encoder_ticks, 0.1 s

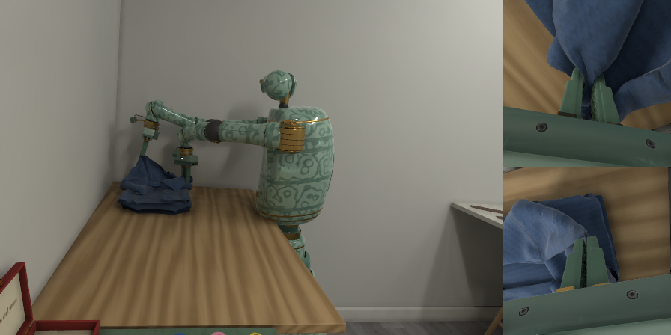R joints 87 7 -50 47 89 -119 -119, 686 -135 988, 21 3 -98, 14 -99 0, 3. L joints 97 -24 -109 42 135 -97 144, 482 -141 878, -8 5 -100, 77 -63 -9, 11. Torso joints 289. Base. Camera 304 1646 1319, -7 -98 -19, -99 5 11
3040,2127,1484,2583,3060,692,697,3,3153,1780,808,2531,3580,946,3691,11,289,0,0,2048

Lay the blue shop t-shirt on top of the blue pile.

3039,2127,1483,2582,3058,694,696,5,3129,1784,852,2526,3531,925,3702,7,290,0,0,2048
